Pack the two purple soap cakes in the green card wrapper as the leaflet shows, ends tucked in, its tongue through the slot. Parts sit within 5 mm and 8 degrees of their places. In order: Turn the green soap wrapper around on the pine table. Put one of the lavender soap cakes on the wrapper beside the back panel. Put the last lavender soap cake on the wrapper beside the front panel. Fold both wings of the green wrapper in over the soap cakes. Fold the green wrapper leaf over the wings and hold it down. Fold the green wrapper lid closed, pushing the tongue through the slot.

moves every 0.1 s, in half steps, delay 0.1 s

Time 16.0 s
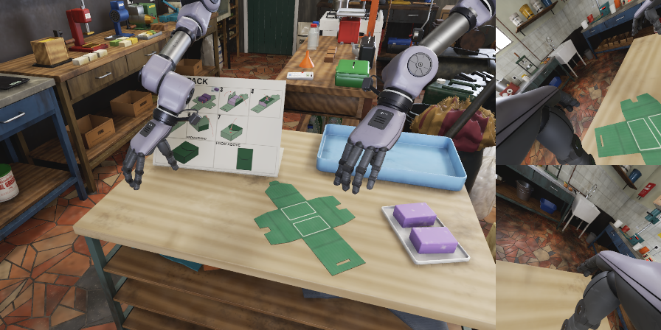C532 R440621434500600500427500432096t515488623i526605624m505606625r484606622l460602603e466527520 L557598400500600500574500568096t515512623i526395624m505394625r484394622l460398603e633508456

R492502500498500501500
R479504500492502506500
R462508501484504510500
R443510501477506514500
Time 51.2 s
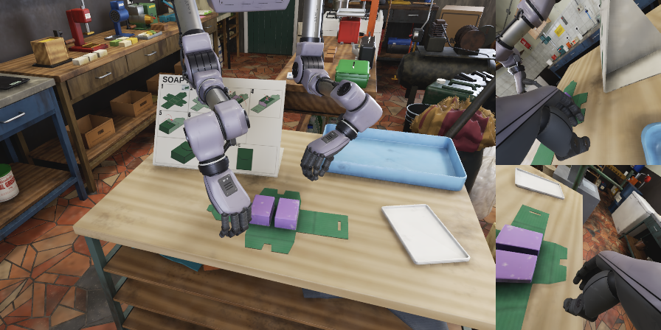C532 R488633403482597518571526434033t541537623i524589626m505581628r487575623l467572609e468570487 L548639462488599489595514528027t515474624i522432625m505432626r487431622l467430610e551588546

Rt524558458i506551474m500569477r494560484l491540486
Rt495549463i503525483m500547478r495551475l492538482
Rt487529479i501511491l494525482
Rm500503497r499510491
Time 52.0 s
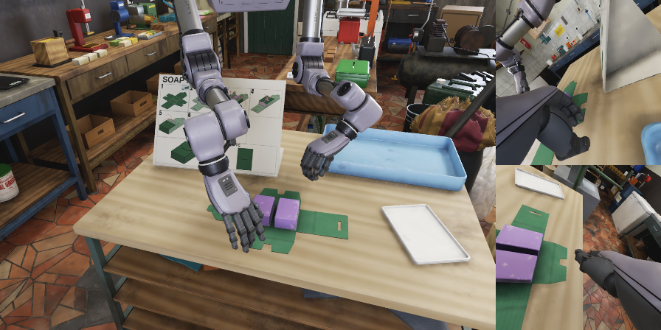C532 R489633403482597518571526434000t551593587i528626612m505577623r485594621l461599601e468570487 L548639462488599489595514528027t515474624i522432625m505432626r487431622l467430610e551588546

Rt482487507m500463442r504442442l513436457
Rt489493502i499491504m500495470r500486456
Rt496497501m500501492
Rr500501494l500500494
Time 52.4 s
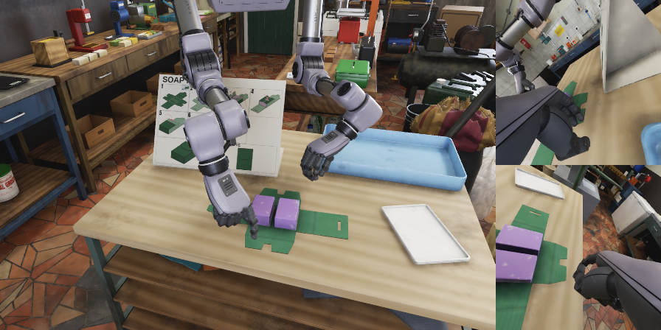C532 R488633403482597518571526434000t534580594i527613620m505540566r489537563l473535560e468570487 L548639462488599489595514528027t515474624i522432625m505432626r487431622l467430610e551588546

Rl500501496 Lt502500500i500498501
Rm500500499 Lt523489499i501484501m500490502r500497500
Lt544470488i504456494m500466504r499484502l498492500
Lt547452472i507437478m500437492r496454497l495478497
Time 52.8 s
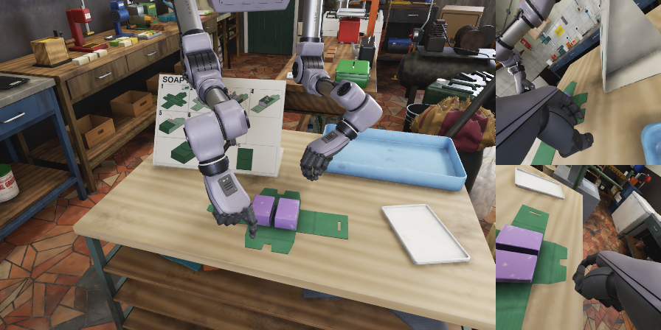C532 R489633403482597518571526434000t533578595i526610621m505540564r489537559l473536555e468570487 L548639462488599489595514528033t541463622i524411626m505418629r487426623l467428610e551588546

Lt524443459i506446471m500431475r494439484l491458485
Lt496451462i503472480m500454475r495447475l491460479
Lt484470478i501491491l495477484
Lt489488493i500498497m500496496l498492492
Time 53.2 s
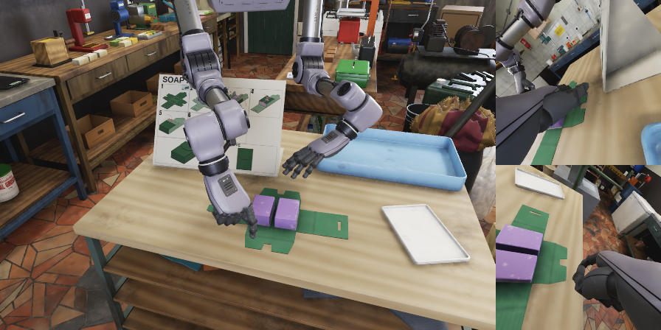C532 R489633403482597518571526434000t533578595i526610621m505540564r489537559l473536555e468570487 L548639462488599489595514528034t565404579i530359600m505350606r481362605l457385593e551588546

Lt495500504i499505505m500516512r500503503l500499499
Lt495510512i499511511m500566522r504543521l503515510
Lt487516515i497524519m500602490r508591505l512558512
Lt478517512i497525517m500586446r508594457l516579481
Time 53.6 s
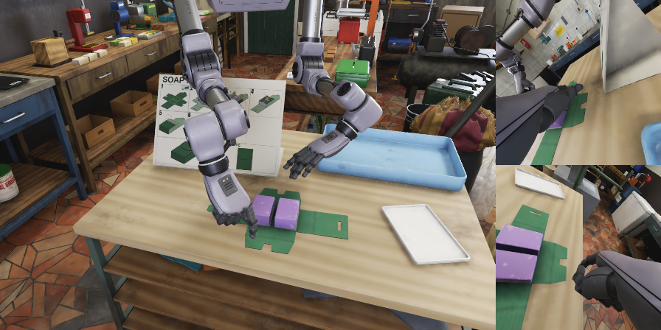C532 R489633403482597518571526434000t533578595i526610621m505540564r489537559l473536555e468570487 L548639462488599489595514528000t554409589i529371611m505420624r485408621l462406603e551588546

Lt480511507m500540441r504555441l511558453
Lt489511502i500504502
Lt495511499i500502501l500501480
Lt498510498i500502501m500500497r500499494
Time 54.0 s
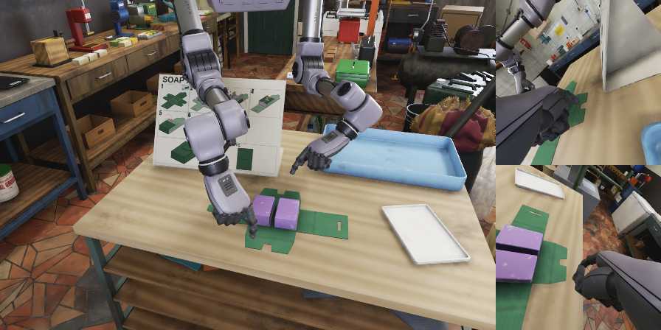C532 R489633403482597518571526434000t533578595i526610621m505540564r489537559l473536555e468570487 L548639462488599489595514528000t535411600i527386620m505460565r489463563l473464557e551588546

R500508500 L500510500t498510495i500504501l500500498
R499530504 L500532500t499508498
R498550506 L498550501
R498556508 L498556501
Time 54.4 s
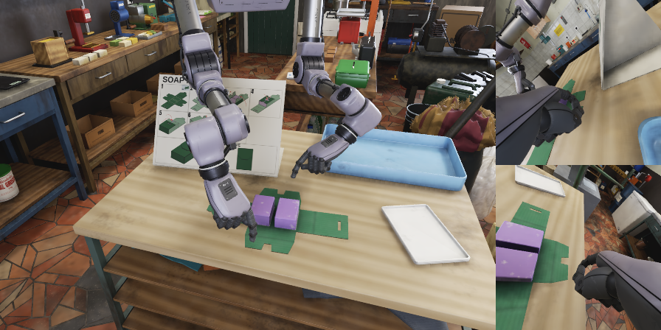C532 R488639404482597518571526434000t533578595i526610621m505540564r489537559l473536555e468570487 L548646462488599490595514528000t533421595i526390621m505460564r489462559l473464555e551588545

R498546506 L498546499
R500530506 L499530496
R502516507 L498514493
R503508511499500502500 L497506489
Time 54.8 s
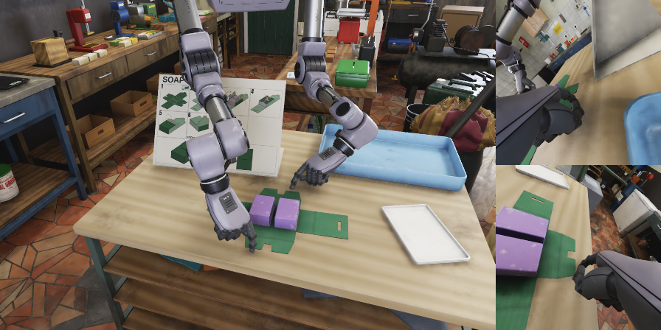C532 R488646405482597518571526434000t533578595i526610621m505540564r489537559l473536555e468569486 L548653462488599490595514528000t533421595i527389621m505460564r489462559l473464555e552588544

R504504516 L497504489
R504502516 L499502491i500502501
R502502513i500499501 L498500493
R500498506 L496496493i500503502
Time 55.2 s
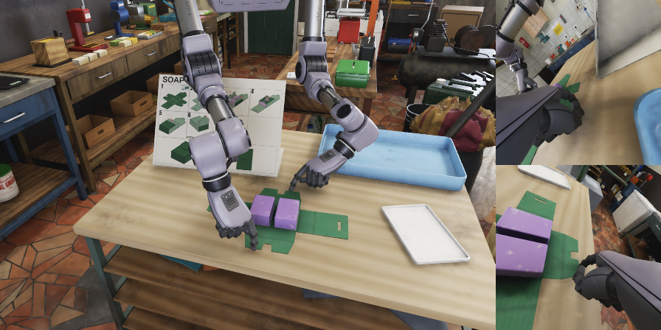C532 R489646407481597517570525434000t533578595i527612620m505540564r489537559l473536555e468571489 L547653460487599490595515528000t533421595i527388620m505460564r489462559l473464555e553587541

R501494504 L498494493i500503502
R503490505i500497501 L500488494
R502484507 L500482494
R503480509i500497501 L497476491i500500499
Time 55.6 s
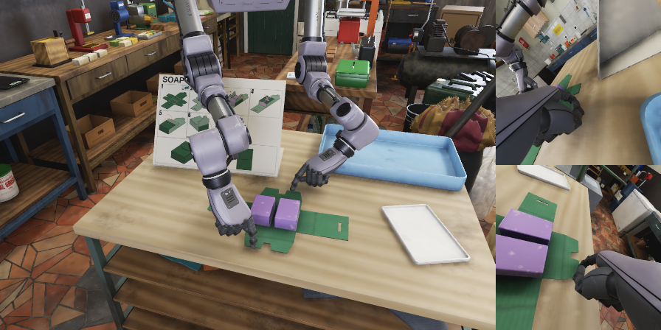C532 R489644408481597517570526433000t533578595i527611621m505540564r489537559l473536555e468572491 L547651459488599490595514527000t533421595i526394623m505460564r489462559l473464555e552587541

R504478514 L496474486i500499500
R507478519 L498474480i500497499
R508482523i500497501 L496478478
R509490526 L494482477i501493498
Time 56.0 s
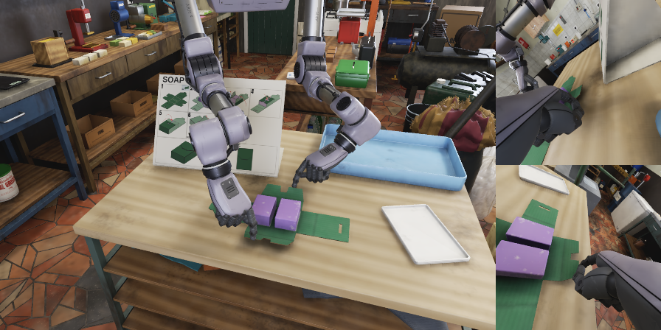C532 R489639410481597517569525433000t533578595i527611621m505540564r489537559l473536555e469575495 L547646457488599490595514527000t533421595i526399624m505460564r489462559l473464555e551586539

R503498511i500497501 L495492490i501492497
R490514484 L500506519i501491497
R482522463i500500501 L507522540i501495498
R482532471i500502499 L505532531i500498499
